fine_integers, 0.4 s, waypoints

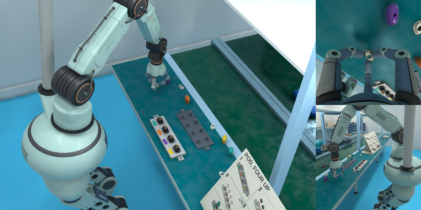R 408 246 33, 0 0 -100, 41 -91 0, 21, tips 0 -19 132, 16 9 132, -16 9 132. Base. Camera -189 -1161 1348, 29 67 -69, 92 -39 1
40828,24603,3283,-30676,-6659,-65,2071,0,-1919,13246,1571,869,13250,-1573,858,13246,0,0,0

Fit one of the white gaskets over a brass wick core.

38218,16862,5861,-30472,-7446,11,1891,0,-1861,13210,1467,813,13197,-1480,801,13190,5,-2,-2
